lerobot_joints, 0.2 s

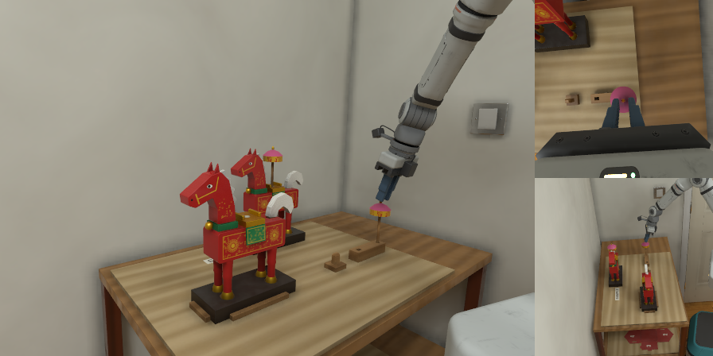R joints 15 29 110 22 26 -50, 607 -106 985, 30 9 -95, 29 -96 0, 16. Torso joints 554. Camera -80 515 1177, 91 -38 -17, -38 -92 2
{"j1.pos": 14.8, "j2.pos": 29.2, "j3.pos": 110.3, "j4.pos": 21.6, "j5.pos": 26.4, "j6.pos": -49.6, "grip.pos": 14, "t1.pos": 553.5}

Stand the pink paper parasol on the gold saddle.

{"j1.pos": 14.6, "j2.pos": 29.9, "j3.pos": 110.2, "j4.pos": 22.0, "j5.pos": 25.8, "j6.pos": -50.0, "grip.pos": 12, "t1.pos": 553.5}
